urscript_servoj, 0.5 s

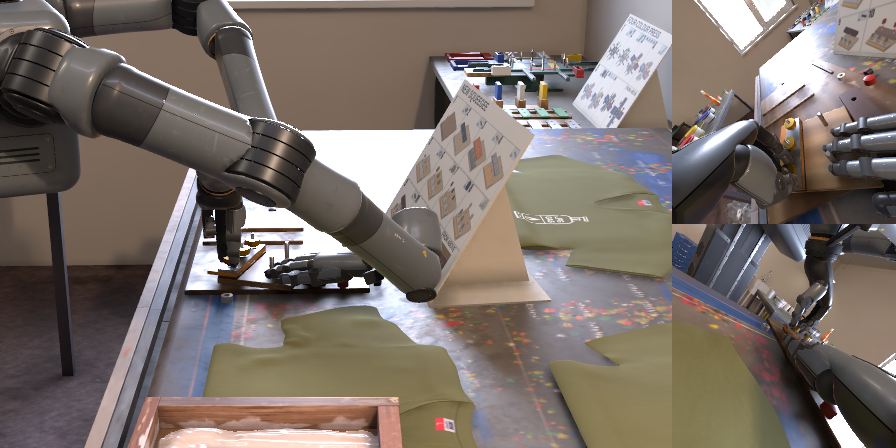R joints 60 46 -96 61 -29 74 53, 480 -103 -23, -18 27 -95, -54 78 32, 28, tips 58 103 74, 33 143 97, 6 153 101, -22 144 97. L joints 97 17 -104 95 -90 95 -8, 366 -7 53, -1 1 -100, -23 -97 0, 12, tips 22 -34 122, 25 -66 125, 6 -60 124, -14 -43 56. Torso joints 693. Base. Camera -85 -1615 657, 35 88 -32, 93 -37 0
servoj([1.0508, 0.7969, -1.6682, 1.0579, -0.5032, 1.2876, 0.9293]) # right
rq_move(180) # right
set_thumb([0.058, 0.103, 0.074]) # right
set_index([0.033, 0.143, 0.097]) # right
set_middle([0.006, 0.153, 0.101]) # right
set_ring([-0.022, 0.144, 0.097]) # right
servoj([1.6984, 0.2978, -1.8154, 1.6564, -1.5710, 1.6632, -0.1440]) # left
rq_move(223) # left
set_thumb([0.022, -0.034, 0.122]) # left
set_index([0.025, -0.066, 0.125]) # left
set_middle([0.006, -0.060, 0.124]) # left
set_ring([-0.014, -0.043, 0.056]) # left
set_torso([0.693])
set_base([0.000, 0.000, 0.0000])

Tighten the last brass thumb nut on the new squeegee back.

servoj([1.0518, 0.7955, -1.6696, 1.0566, -0.5048, 1.2847, 0.9322]) # right
rq_move(181) # right
set_thumb([0.059, 0.103, 0.074]) # right
set_middle([0.006, 0.152, 0.103]) # right
servoj([1.7419, 0.3069, -1.8330, 1.7457, -1.6706, 1.6153, -0.2736]) # left
rq_move(255) # left
set_thumb([0.016, -0.064, 0.108]) # left
set_index([0.023, -0.045, 0.117]) # left
set_middle([0.006, -0.046, 0.116]) # left
set_ring([-0.013, -0.043, 0.056]) # left
set_base([0.000, 0.000, -0.0001])
